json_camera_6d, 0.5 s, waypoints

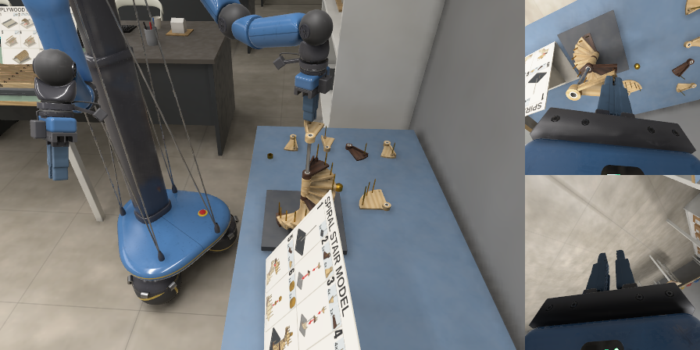R -445 -3 777, -7 98 17, 72 17 -67, 16. L 125 -159 943, 2 77 64, 56 -54 63, 3. Base. Camera 1544, -2 -77 -64
{"right": {"position": [-0.445, -0.003, 0.777], "rotation": [0.686, -0.077, 0.724, 0.724, 0.168, -0.669], "gripper": 0.016}, "left": {"position": [0.125, -0.159, 0.943], "rotation": [-0.827, -0.343, 0.446, 0.562, -0.535, 0.630], "gripper": 0.003}, "base": [0.000, 0.000, 0.000]}

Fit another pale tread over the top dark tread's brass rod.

{"right": {"position": [-0.445, -0.003, 0.777], "rotation": [0.686, -0.077, 0.724, 0.724, 0.168, -0.669], "gripper": 0.016}, "left": {"position": [0.126, -0.125, 0.972], "rotation": [-0.827, -0.344, 0.445, 0.562, -0.536, 0.630], "gripper": 0.000}, "base": [0.000, 0.000, 0.000]}
